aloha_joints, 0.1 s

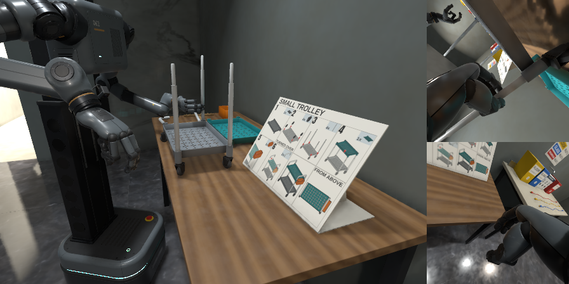R joints -43 67 10 130 31 -48 50, 396 -449 174, -1 0 -100, 97 -26 -1, 50, tips 17 13 123, 27 80 125, 6 80 125, -13 40 66. L joints -38 14 -8 108 -43 33 -43, 442 244 170, 98 17 3, -17 98 1, 10, tips 17 -36 123, 25 -62 124, 6 -62 124, -13 -42 57. Torso joints 695. Base. Camera 707 -908 413, -17 92 -35, 98 18 0
[-0.656, 0.248, -0.141, 1.887, -0.745, 0.580, -0.745, 0.10, 0.017, -0.036, 0.123, 0.025, -0.062, 0.124, 0.006, -0.062, 0.124, -0.013, -0.042, 0.057, -0.748, 1.166, 0.172, 2.263, 0.534, -0.840, 0.864, 0.52, 0.017, 0.013, 0.123, 0.027, 0.080, 0.125, 0.006, 0.080, 0.125, -0.013, 0.040, 0.066, 0.695, 0.000, 0.000, 0.000]

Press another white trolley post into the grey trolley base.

[-0.651, 0.241, -0.140, 1.869, -0.741, 0.588, -0.757, 0.00, 0.021, -0.067, 0.107, 0.023, -0.044, 0.117, 0.006, -0.046, 0.116, -0.013, -0.041, 0.057, -0.747, 1.166, 0.172, 2.263, 0.533, -0.841, 0.865, 0.52, 0.016, 0.013, 0.123, 0.026, 0.080, 0.125, 0.006, 0.080, 0.125, -0.013, 0.041, 0.066, 0.695, 0.000, 0.000, 0.000]
